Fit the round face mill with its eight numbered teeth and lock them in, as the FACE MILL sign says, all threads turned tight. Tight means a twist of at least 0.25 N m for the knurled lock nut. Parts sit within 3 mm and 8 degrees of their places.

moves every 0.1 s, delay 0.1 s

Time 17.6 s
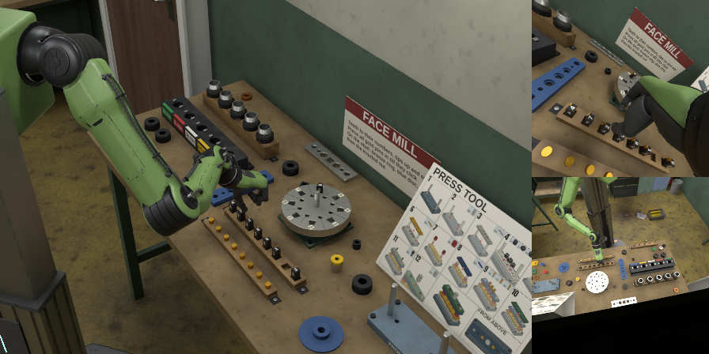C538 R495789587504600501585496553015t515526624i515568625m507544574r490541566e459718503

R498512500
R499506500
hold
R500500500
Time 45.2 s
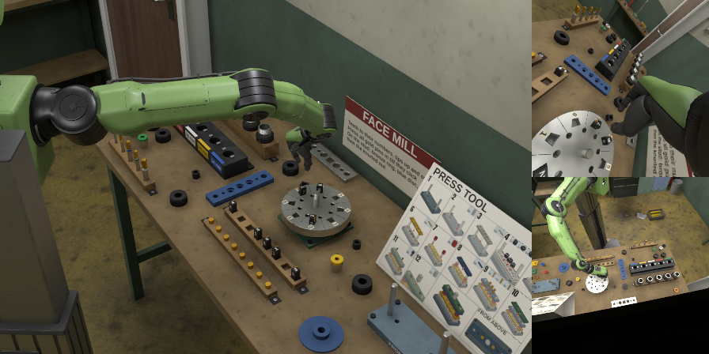C538 R529771609517598509446502584015t515526625i515567626m506543574r490540566e498678544

R487516504508511501500
R484521506509515500500
R479523507509519498500
R476522506508521497500
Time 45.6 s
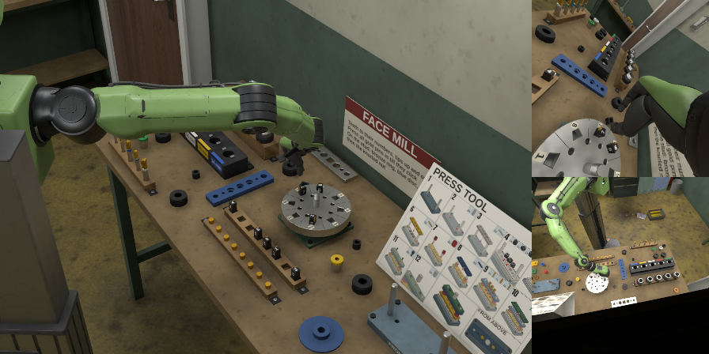C538 R524777611518597516459493591015t515526625i515567626m506543574r490540566e499683537

R476519504507524496500
R477515501506526497500
R476511497505528498500
R474508494505530499500
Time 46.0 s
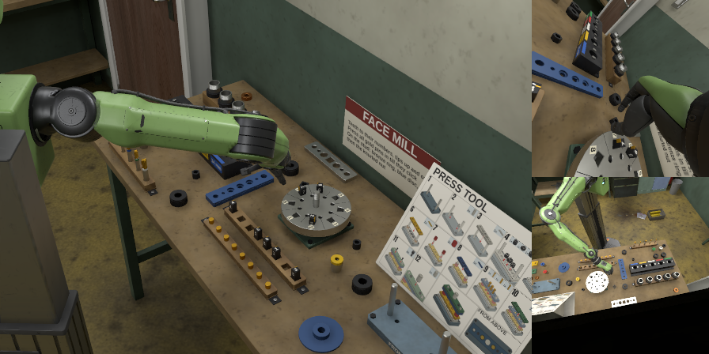C538 R515784613527595518487485598015t515526625i515567626m506543574r490540566e498695526

R471506492504531500500
R470505490503532503500
R468505490501533505500
R467505490499532508500
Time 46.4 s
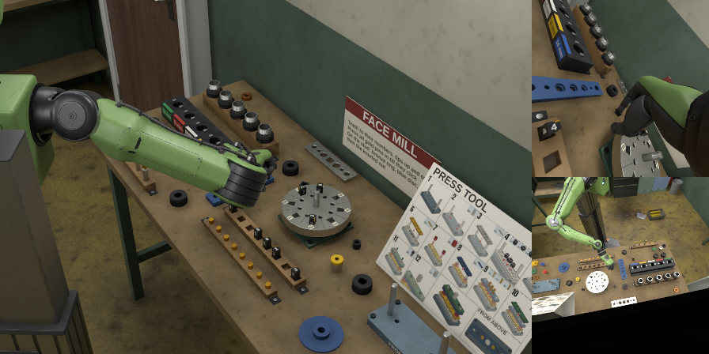C538 R502788610533594509535479591015t515526625i515567626m506543574r490540566e491716516

R466507492496531510500
R469508493494529511500
R474510494494523510500
R482510495494517508500
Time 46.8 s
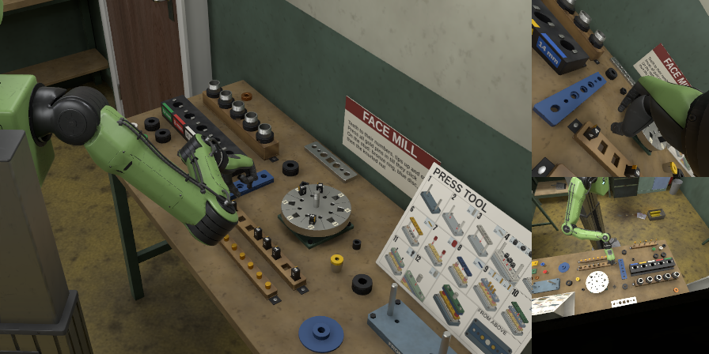C538 R487790606520598493574490567015t515526625i515567626m506543574r490540566e474741519

R490510497496509505500
R497509499
R500506499
R500503499500500500500
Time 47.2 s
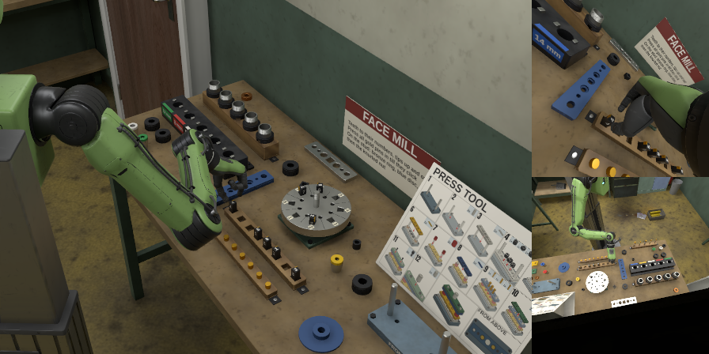C538 R482794604510598486584499555015t515526625i515567626m506543574r490540566e467748523

hold
hold
R500503501500501500500
R500507501500501501500
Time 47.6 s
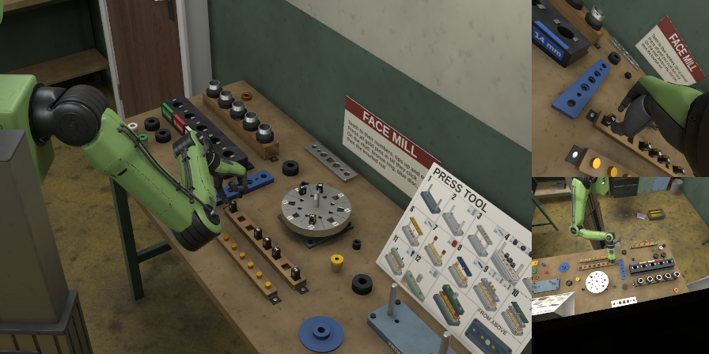C538 R482795604510598486584500555015t515526625i515567626m506543574r490540566e467748523

R500511501500500501500
R500512501500499501500t500505500i501494500
R500511500500499501500t500506500i501493500
R500508500500500501500i501493500
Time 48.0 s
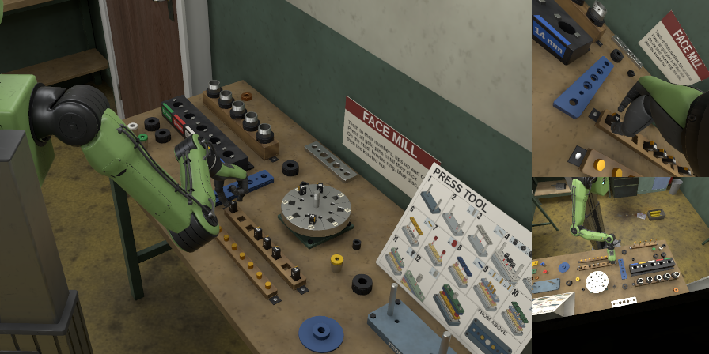C538 R482799604508599485584501555014t515526625i515567626m506543574r490540566e465749523

Rt500505500i501493500
Rt500505500i501493500
Rt500503499i500496498
Rt501509497i501491496m500500498r500500498
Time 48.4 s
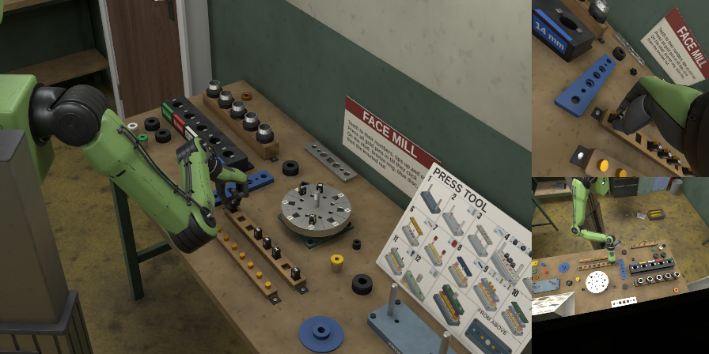C538 R482801604507599485584502555005t515531625i516559627m506543574r490540566e465749523

Rt502514495i502486494m500500497r500500497
Rt501515495i502486495m500500497r500500497
Rt501515495i502485495m500500497r500500497
Rm500500497r500500497
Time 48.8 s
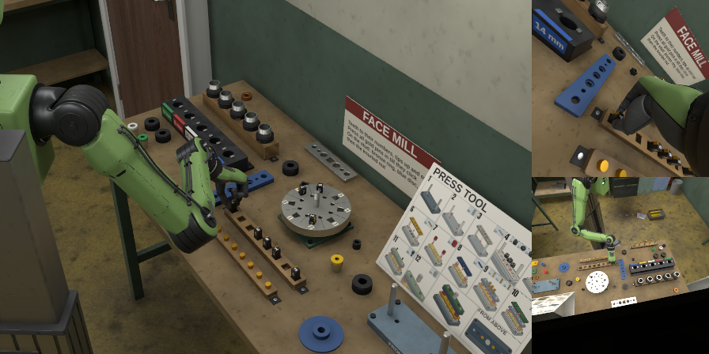C538 R482801604507599485584502555003t515532624i516558625m506544572r490541563e465749523

Rm500500497r500500497
Rm500500497r500500497
hold
Rm500500497r500501498
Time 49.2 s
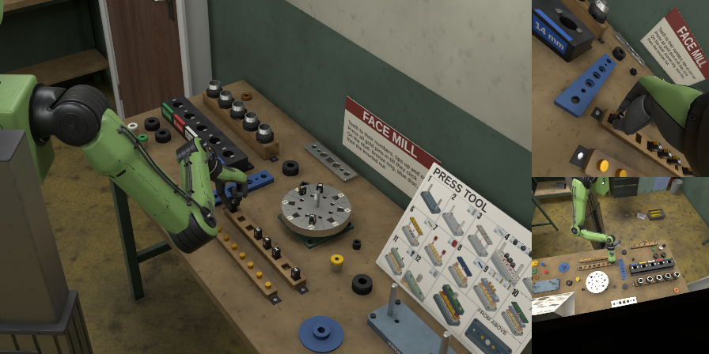C538 R482801604507599485584502555003t515533624i516558626m506544568r490541559e465749523

hold
Rm500500497r500501498
hold
R500495500e500496500
R500487500m500501498r500501499e500487500
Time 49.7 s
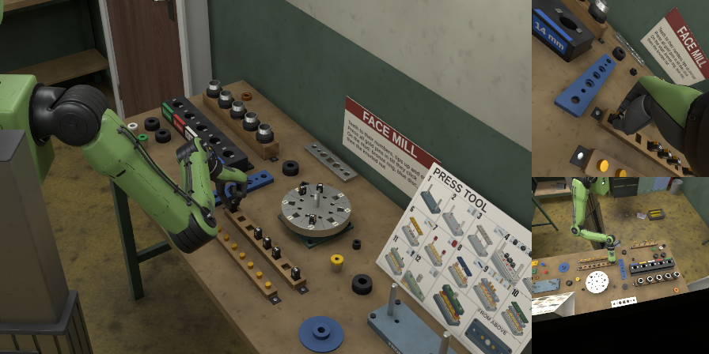C538 R482801604507599485584502555003t515533624i516558626m506544564r490542556e465749523

R500478500e501480500
R499473500e501477500
R500473500e501476500
R500477500e500477500
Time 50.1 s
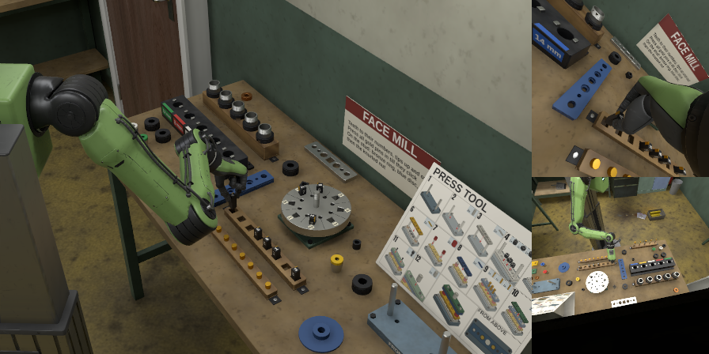C538 R482793604507599485584502555004t515533624i516558626m506545563r490543555e465742523

R500485500e499481500
R500493500
hold
hold
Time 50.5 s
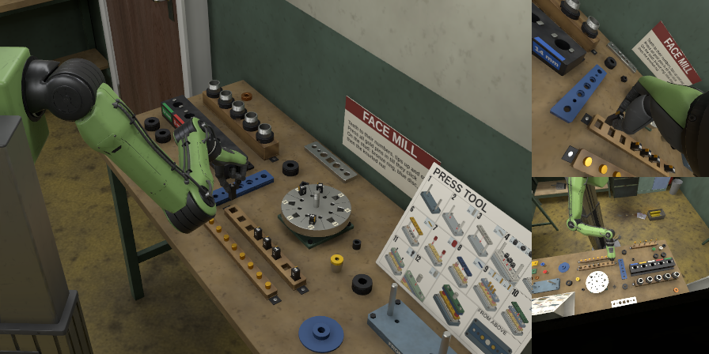C538 R482787604507599485584502555004t515533624i516558626m506545562r490543555e465735523

hold
hold
R500493499500500499500
R501486499500500498500
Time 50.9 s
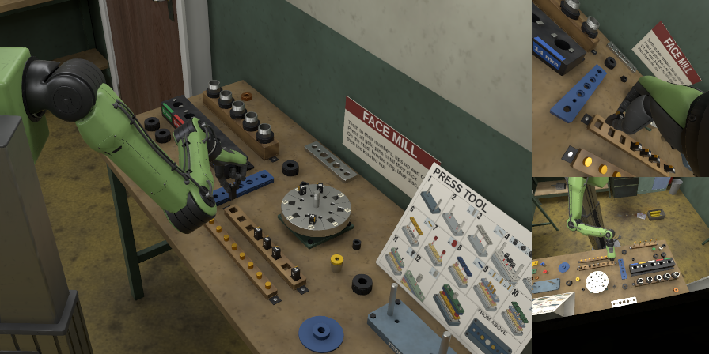C538 R482786604507599485584502555004t515533624i516558626m506545562r490543555e465735523

R505479500499502496500
R512476501498504495500
R527478504497507494500
R540484505496511493500
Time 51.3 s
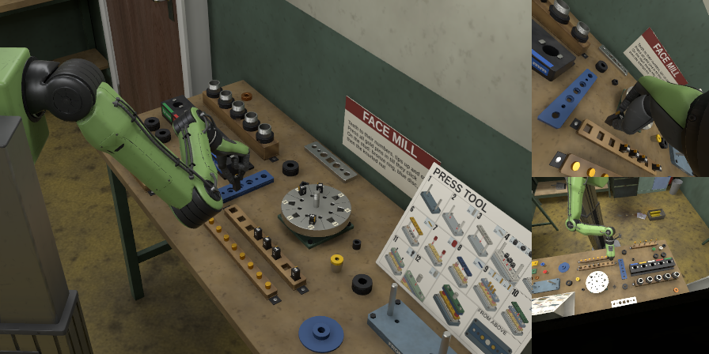C538 R486778604513598483586498552004t515533624i516558626m506545562r490543555e468732525

R549489505495515494500
R553493503495518495500
R554494501495519496500
R554496498496520498500
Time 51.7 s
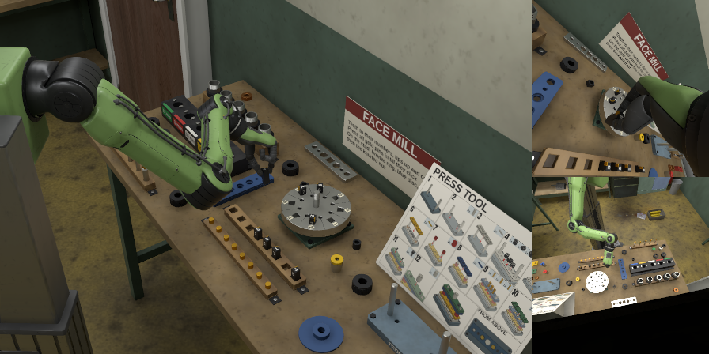C538 R504774606515595474594494534004t515533624i516558626m506545562r490543555e473728535

R552497496496520499500
R551498494497520500500
R551499491499520501500
R552499488501520501500
